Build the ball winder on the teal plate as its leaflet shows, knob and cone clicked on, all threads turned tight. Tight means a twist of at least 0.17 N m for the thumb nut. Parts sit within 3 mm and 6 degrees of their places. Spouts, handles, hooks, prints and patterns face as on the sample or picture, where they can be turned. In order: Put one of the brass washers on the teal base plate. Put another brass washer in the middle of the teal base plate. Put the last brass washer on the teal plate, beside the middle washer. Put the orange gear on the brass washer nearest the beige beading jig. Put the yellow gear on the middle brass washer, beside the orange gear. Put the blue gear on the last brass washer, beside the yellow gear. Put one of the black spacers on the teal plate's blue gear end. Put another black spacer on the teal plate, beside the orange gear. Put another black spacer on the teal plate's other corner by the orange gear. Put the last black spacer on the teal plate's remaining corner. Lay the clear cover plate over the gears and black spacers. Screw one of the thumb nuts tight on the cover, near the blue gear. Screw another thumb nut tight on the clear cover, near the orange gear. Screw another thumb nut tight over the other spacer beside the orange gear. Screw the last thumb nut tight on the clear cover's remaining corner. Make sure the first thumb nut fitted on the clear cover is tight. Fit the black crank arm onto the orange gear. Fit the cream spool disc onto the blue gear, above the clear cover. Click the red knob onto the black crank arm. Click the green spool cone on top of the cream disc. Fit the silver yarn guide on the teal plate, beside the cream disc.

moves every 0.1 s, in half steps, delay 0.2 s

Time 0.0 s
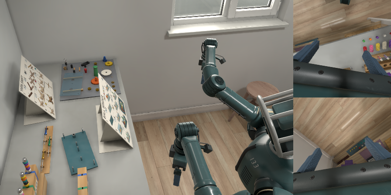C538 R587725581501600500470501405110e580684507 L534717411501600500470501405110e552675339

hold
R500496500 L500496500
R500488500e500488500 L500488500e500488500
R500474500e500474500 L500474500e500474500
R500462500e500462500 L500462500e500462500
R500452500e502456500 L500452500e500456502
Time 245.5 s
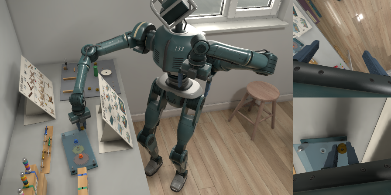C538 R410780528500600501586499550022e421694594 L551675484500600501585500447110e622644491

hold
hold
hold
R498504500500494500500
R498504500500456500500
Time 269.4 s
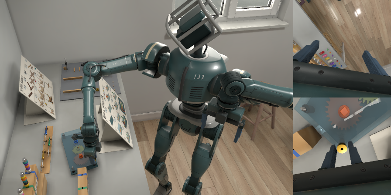C538 R435779472500600501499499600030e434688537 L566675421500600501585500447110e637644429

R500500500500384502500
R500500500500384502500e500492498
R500500500502384500500
R500500500502384500500
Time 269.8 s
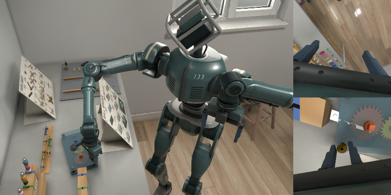C538 R435779472500600501426499567030e434688537 L566675421500600501585500447110e637644428

R500500500500384500500
R500500500500384500500
R500500500500384500500
R500500500500384500500e500494498
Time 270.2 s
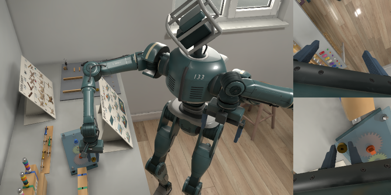C538 R435779472500600501401500490030e434687536 L566675421500600501585500447110e637644428

R500500500500386500500
R500500500502384502500
R500500500502384502500
R500500500500384500500
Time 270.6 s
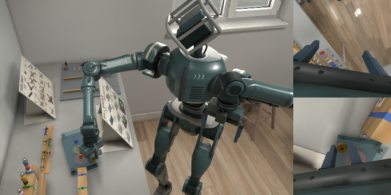C538 R435779472500600500440500420030e434687536 L566675421500600501585500447110e637644429

R500500500500384500500
R500500500502384500500e501496494
R500500500502384500500
R500500500500392500500
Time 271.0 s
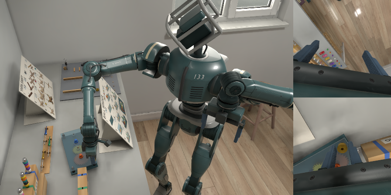C538 R435779472499600501519501402030e434687536 L566675421500600501585500447110e637644428

R500502500500430500500
R500500500
hold
R500500500500500500470
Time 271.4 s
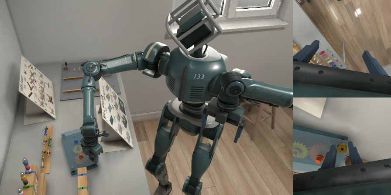C538 R435779472500600501578501438030e434687536 L566675421500600501585500447110e637644428

hold
hold
R500500500
R500500500500508500500
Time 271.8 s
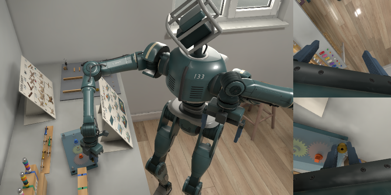C538 R435779472500600501580501439023e434687536 L566675421500600501585500447110e637644428

R500500500500546500500
R500500500500588500500
R500500500500612500500e500496500
R500500500498616500500
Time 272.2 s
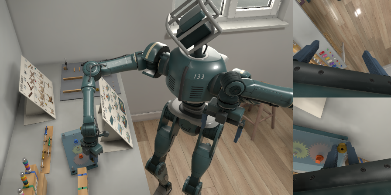C538 R435779472500600501571501430023e434687536 L566675421500600501585500447110e637644428

R500500500498616500500
R500500500498616500500
R500500500498616500500e500498498
R500500500498616500500
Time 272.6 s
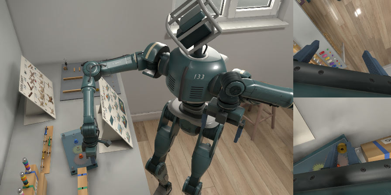C538 R435779472499600501498501400023e434687536 L566675421500600501585500447110e637644428

R500500500498616500500
R500500500498616500500
R500500500498616500500
R500500500500616500500e500500502
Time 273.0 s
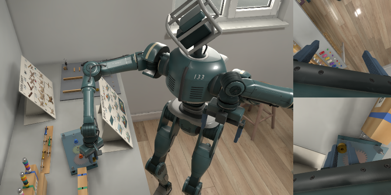C538 R435779472499600501425500434022e434687536 L566675421500600501585500447110e637644429

R500500500500616500500
R500500500500616500500
R500500500498616500500e500500498
R500500500498616500500
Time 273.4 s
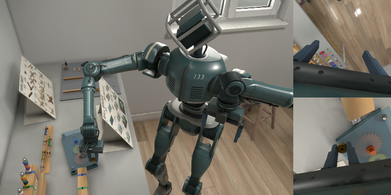C538 R435779472499600501401499511022e434688536 L566675421500600501585500447110e637644428

R500500500498616500500
R500500500500616498500
R500500500500616498500e500500500
R500500500500616500500
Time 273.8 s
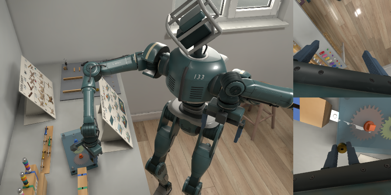C538 R435779472499600501441499581022e434688536 L566675421500600501585500447110e637644428

R500500500500616500500
R500500500498616500500
R500500500498616500500e500496498
R500500500498608500510
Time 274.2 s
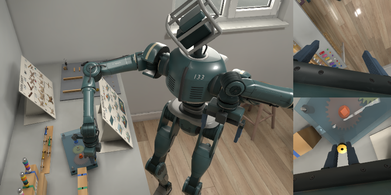C538 R435779472500600501520499598022e434688537 L566675421500600501585500447110e637644429

R500500500500570500508
R500500500500528500500
hold
hold
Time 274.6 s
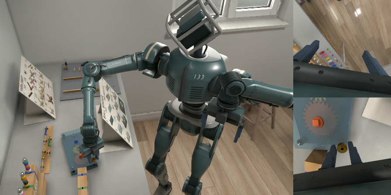C538 R435779472500600501579499562032e434688536 L566675421500600501585500447110e637644429

hold
hold
hold
R500500500500454500500
R500500500500408500500
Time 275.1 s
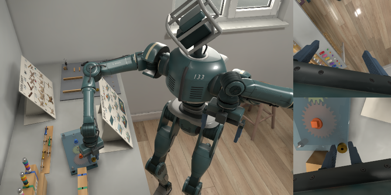C538 R435779472500600501580500560030e434688536 L566675421500600501585500447110e637644429

R500502500500386500500
R500500500500384500500
R500500500500384500500
R500500500500384502500
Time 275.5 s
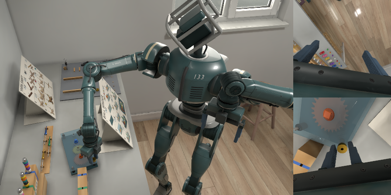C538 R435779472500600501540499592030e434688537 L566675421500600501585500447110e637644429

R500500500500384502500e500492498
R500500500502384500500
R500500500502384500500
R500502500500384500500
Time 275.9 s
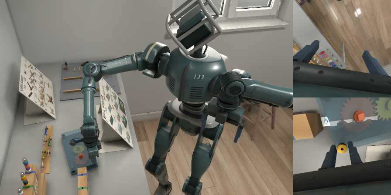C538 R435780472499600501459499591030e434688537 L566675421500600501585500447110e637644429

R500500500500384500500
R500500500500384500500
R500500500500384500500e500492498
R500500500500384500500
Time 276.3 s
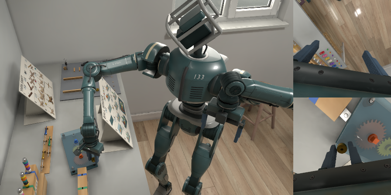C538 R435779472500600501405499531030e434688536 L566675421500600501585500447110e637644429

R500498500500384500500
R500500502502384502500
R500500500502384502500
R502500498500384500500
